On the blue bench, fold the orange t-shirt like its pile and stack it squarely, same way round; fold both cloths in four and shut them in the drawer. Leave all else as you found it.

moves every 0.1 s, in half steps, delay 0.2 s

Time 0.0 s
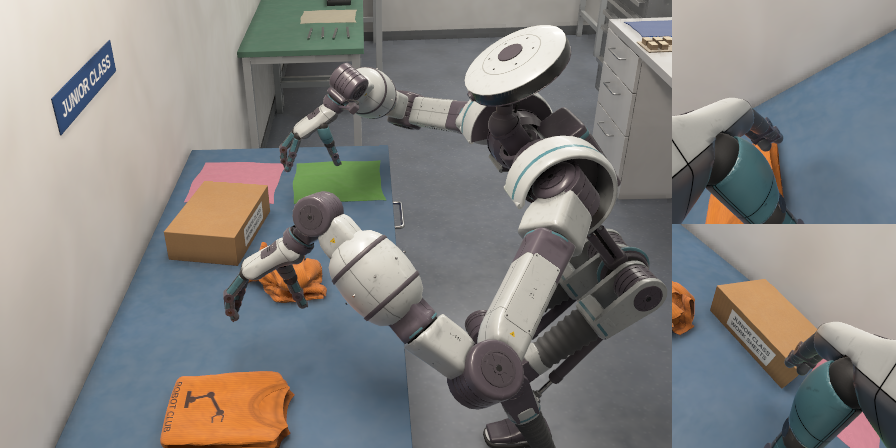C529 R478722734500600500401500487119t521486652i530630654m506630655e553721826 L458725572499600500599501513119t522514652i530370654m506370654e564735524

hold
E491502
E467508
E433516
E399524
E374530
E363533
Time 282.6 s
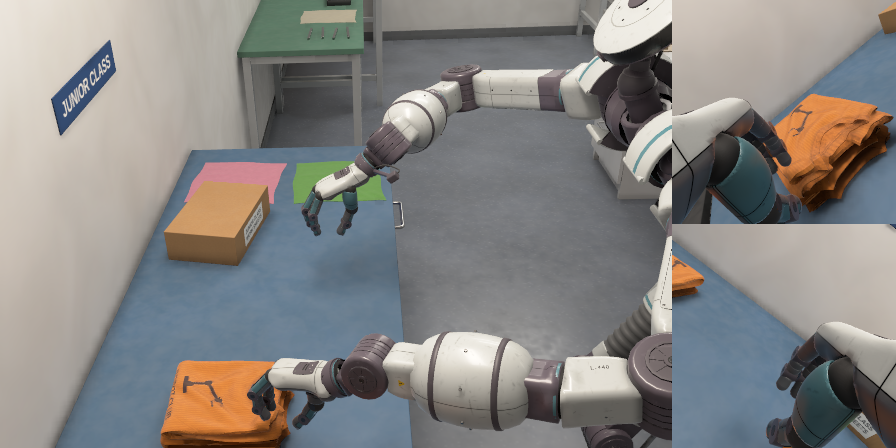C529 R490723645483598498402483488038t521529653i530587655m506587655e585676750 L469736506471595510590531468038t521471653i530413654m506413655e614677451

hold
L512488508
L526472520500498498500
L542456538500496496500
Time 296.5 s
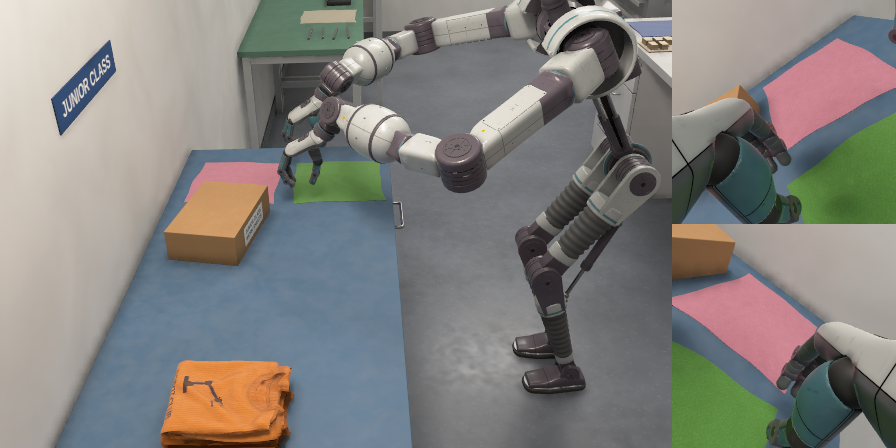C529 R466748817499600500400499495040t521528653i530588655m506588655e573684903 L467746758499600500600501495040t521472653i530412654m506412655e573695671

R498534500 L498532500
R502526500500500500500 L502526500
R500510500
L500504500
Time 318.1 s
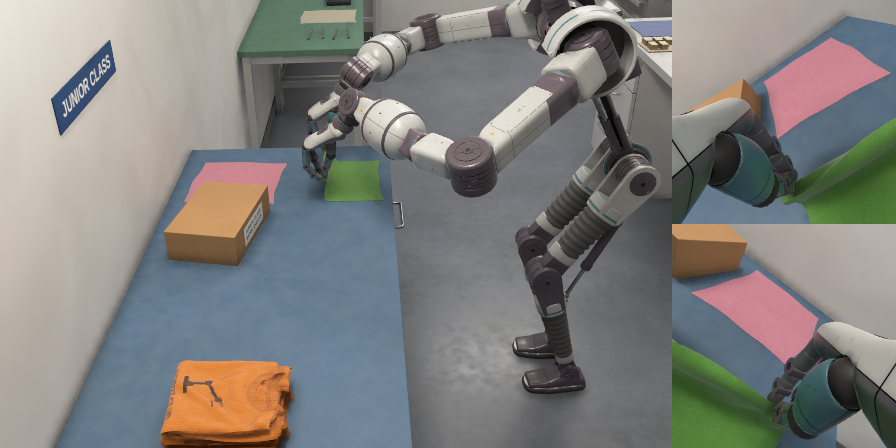C529 R484743816500600501400500496000t521547653i534561654m505560654e578682911 L482740757500600500600500496000t520447653i531438655m506436654e578694663

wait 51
R502496500 L504494500
R506492500 L510486500
R512486500 L518476500
R516484500 L522472500e502484488
R518484502 L528470500
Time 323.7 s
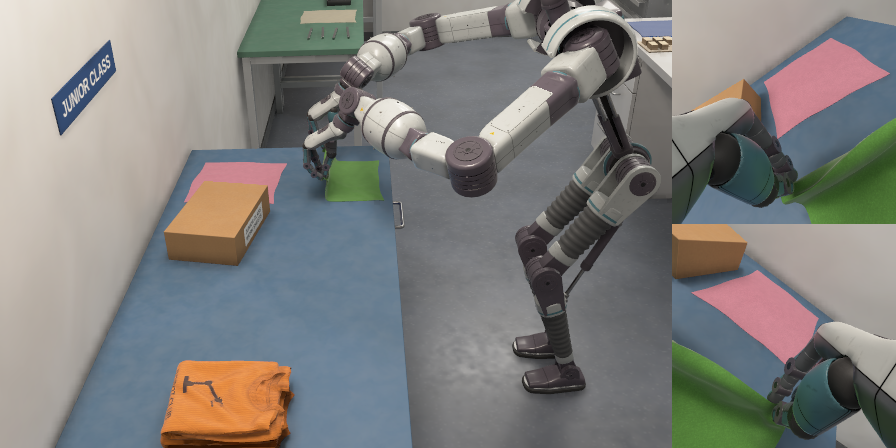C529 R485743816500600501400500496000t521547653i534561654m505560654e579682912 L483739757500600500600500496000t520447653i531438655m506436654e578693662

R522486502 L530474500
R524490500 L534484500
R526494500 L538490500
R528498500 L540496500
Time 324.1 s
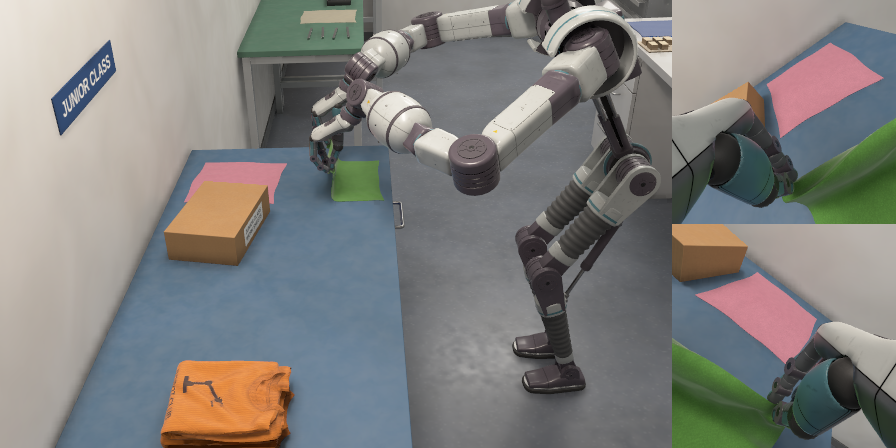C529 R489739816500600500400500496000t521547653i534561654m505560654e580681914 L490732757500600500600500496000t520447653i531438655m506436654e580691659

R530498502e510494514 L538496502
R530500502 L538498502
R528498502 L540498500
R528502500 L540504500e512496486
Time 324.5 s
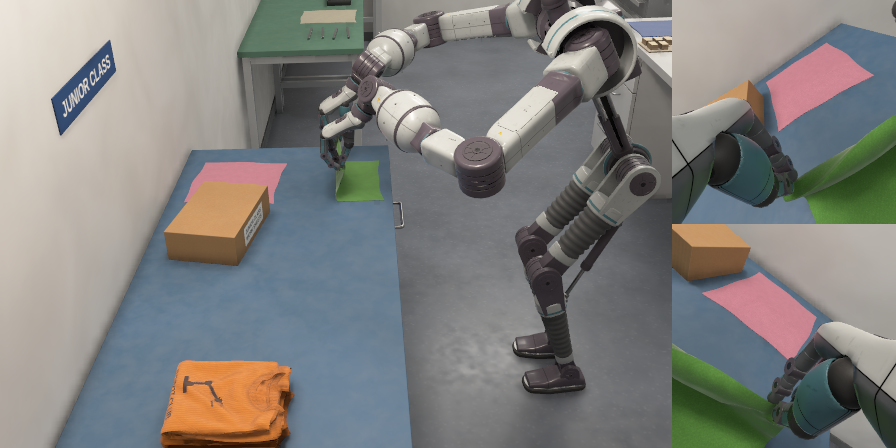C529 R495738816500600501400500496000t521547653i534561654m505560654e583680917 L498731757500600500600500496000t520447653i531438655m506436654e583691655

R528504500 L538506502500500500500
R526510500500500500500 L536512502
R524514500 L536518500
R524516500500502502500 L534522500500500500500
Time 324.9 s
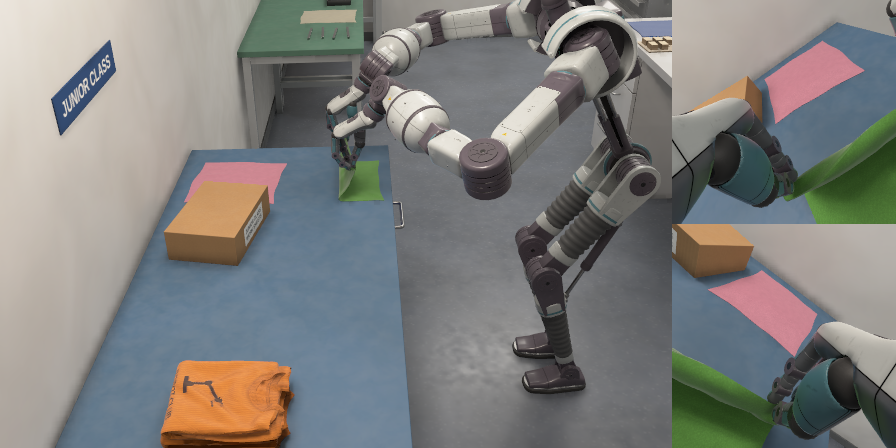C529 R501739816500600500400500496000t521547653i534561654m505560654e585682919 L506732757499600500600501496000t520447653i531438655m506436654e586691652

R524516500 L532524500
R522518502 L532526500500500502500
R520520502 L530526500
R518522502500498502500e510504508 L528530500
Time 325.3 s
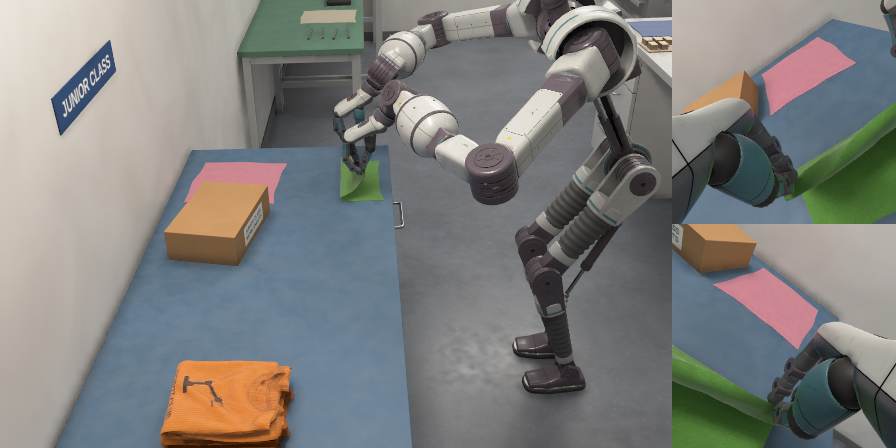C529 R506742816499600500400499497000t521547653i534561654m505560654e587683920 L512736757499600500600501496000t520447653i531438655m506436654e589693651

R518524500 L526530502
R516524502 L526530502500500502500e512508494
R516524502 L524532500
R512522502500500502500 L520530500
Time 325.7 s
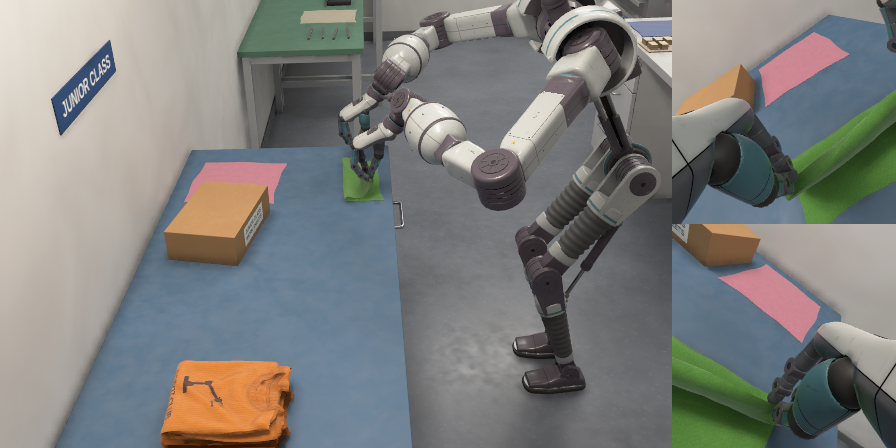C529 R510747817498600500400498496000t521547653i534561654m505560654e589686922 L519743757498600500600502496000t520447653i531438655m506436654e593697649

R510520500 L516526500
R508518500 L512522500
R506514500 L506514500
L502508500
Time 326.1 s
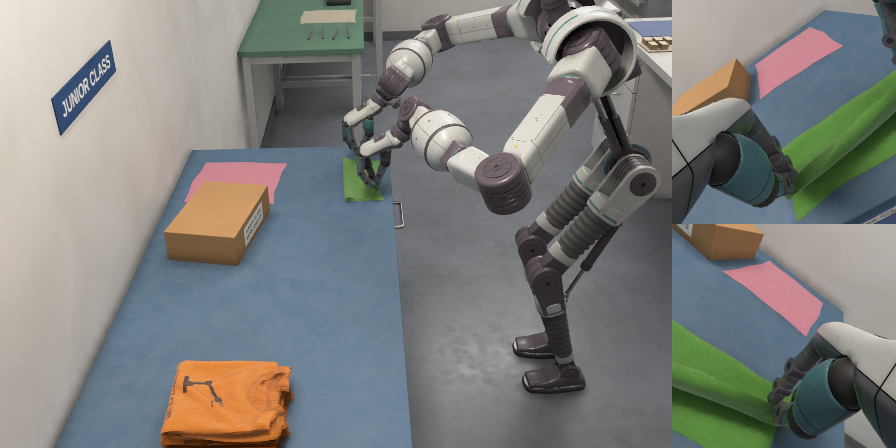C529 R513751817497600500400497496000t521547653i534561654m505560654e591688922 L523749757497600500600503496000t520447653i531438655m506436654e596699648

hold
hold
hold
hold
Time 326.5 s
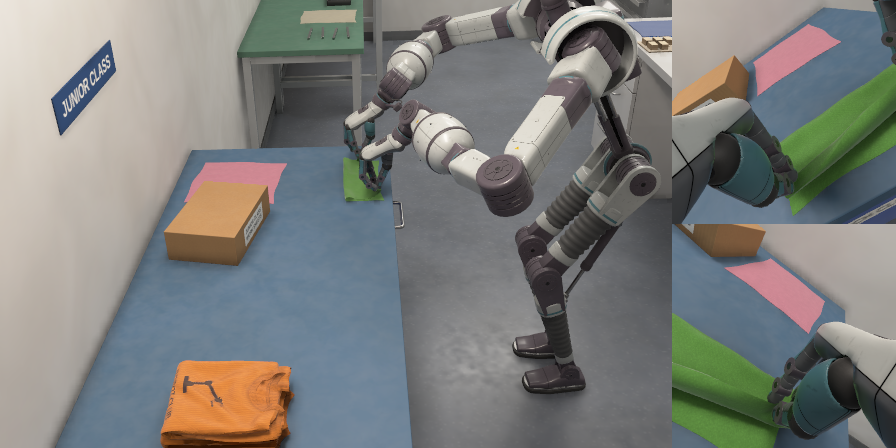C529 R513752817497600500400497496000t521547653i534561654m505560654e591688922 L524750757497600500600503496000t520447653i531438655m506436654e596700648

hold
hold
L500500500500500502500
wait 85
R498496500498500506500 L498494500500500504500
R496492500498500512500 L496488500500500512500
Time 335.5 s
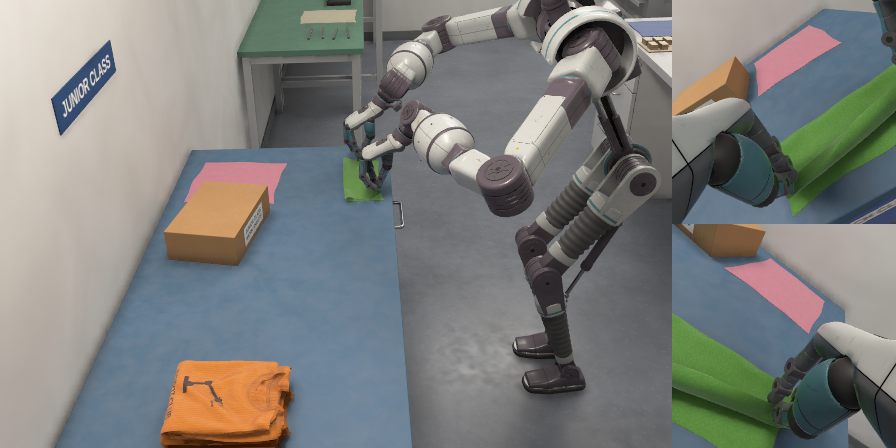C529 R513752817497600500400497496000t521547653i534561654m505560654e591688922 L523750757496600500600504496000t520447653i531438655m506436654e596700648

R496488500498500520500e512502508 L494482500500500520500
R496484498500500524500 L492478500500500524500
R496484498500500526500 L490476500500500526500
R496486500498500526500 L490480500500500526500
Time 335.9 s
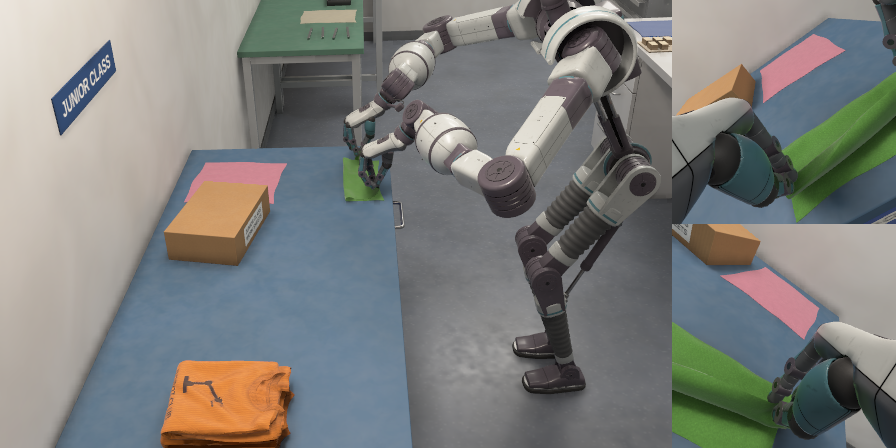C529 R512750817486599500401486497000t521547653i534561654m505560654e593689924 L522747757486599501599514496000t520447653i531438655m506436654e598700647

R496486500498500528500 L490484500500500528500e514506492
R496488502498500528500 L492486500500500528500
R496488500498500528500 L490486498500500528500
R496488500498500528500e516516504 L490486500502500526500
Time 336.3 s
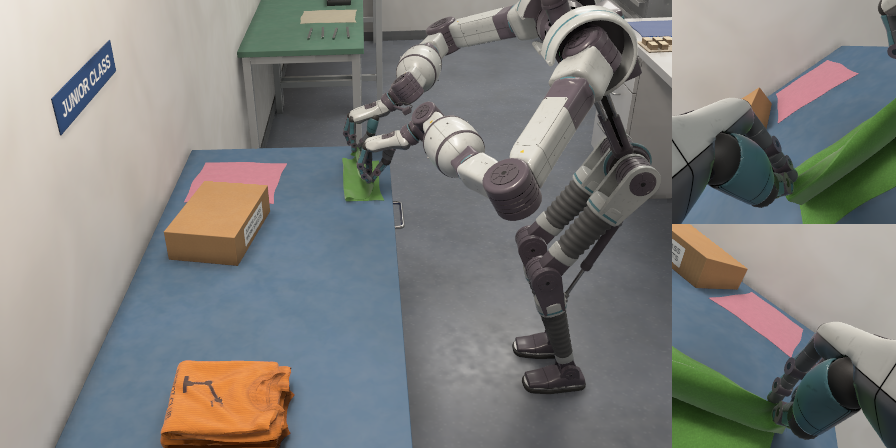C529 R510747817468595499405468497000t521547653i534561654m505560654e597693926 L519743757467595501594533496000t520447653i531438655m506436654e601701645

R496490500500500528500 L492490500502500526500
R498494500500500528500 L494494500500500528500
R502502500498500526500 L498500500500500528500
R506506500498500526500 L502506500500500528500
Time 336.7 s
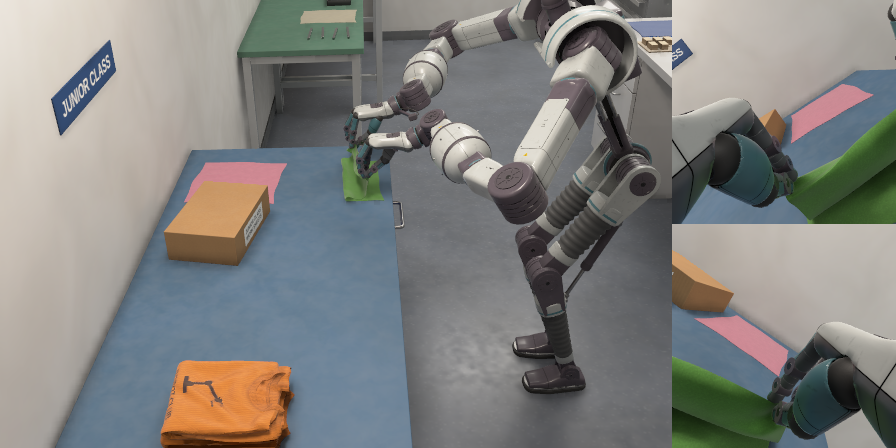C529 R508744817450586499414450497000t521547653i534561654m505560654e601696926 L516740757450587502587550497000t520447653i531438655m506436654e605705645

R514514500498500526500 L510518500500500526500e524524500
R522524500498500526500 L516528500500500524500e524526502
R522528500500500518500e518526498 L518530500500500518500e524524502
R520528500500500512500e512518498 L518532500500500512500e520522502
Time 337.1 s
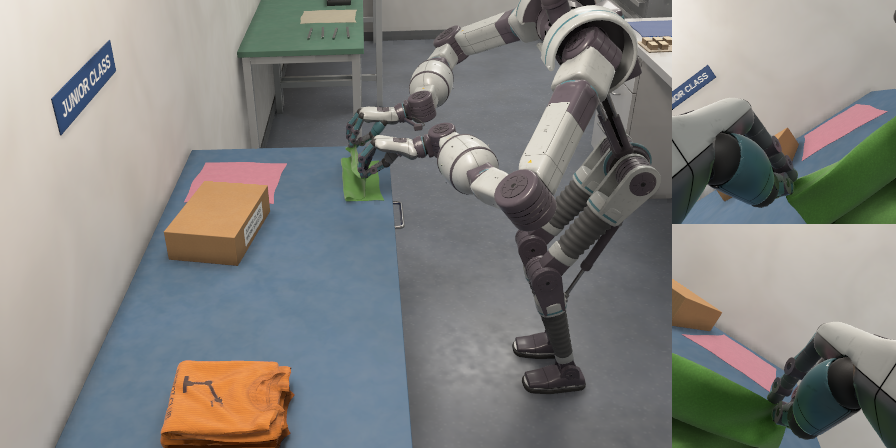C529 R510745817435576498424435498000t521547653i534561654m505560654e606703926 L517741757435576502576565497000t520447653i531438655m506436654e610710644

R516524500 L516530500e514516504
R516528502 L514532500e512514504
R512520502 L512526502e508510502
R510520500 L512524500
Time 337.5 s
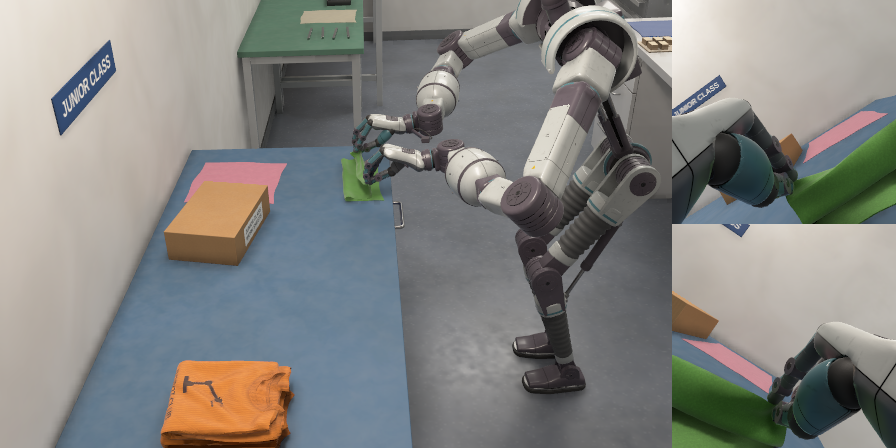C529 R513750817429571498429429497000t521547653i534561654m505560654e608706926 L520747757429571502571571497000t520447653i531438655m506436654e613713645

R508514500 L508518500
R506510500 L504512500
L502508500
hold
